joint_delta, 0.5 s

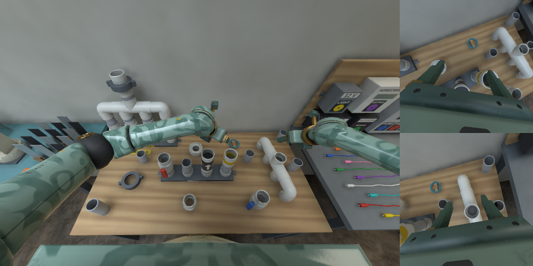R joints 44 67 -61 100 66 -58 55, 505 -400 944, 51 2 -86, 1 -100 -2, 66. L joints 63 10 -79 90 61 -81 65, 504 -71 982, 44 -33 -84, -60 -80 0, 98. Torso joints 424. Base. Head 0 50. Camera 117 0 1457, 64 0 -77, 0 -100 0

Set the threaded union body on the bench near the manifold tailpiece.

L589500538269779428197500 B500500500
